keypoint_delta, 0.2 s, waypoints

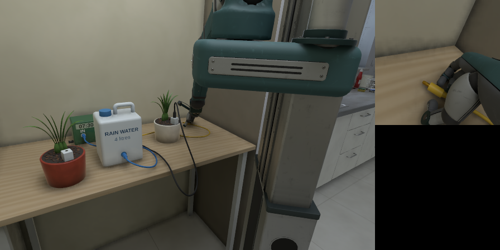R 13 469 1243, -38 91 16, 37 0 93, 19, tips 16 20 106, 17 65 108, 6 44 74. Base. Camera 466, 1 35 94, 100 -4 0

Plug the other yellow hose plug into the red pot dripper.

R500500500502500504499500495t499499500i501495500m500500500 B500500500
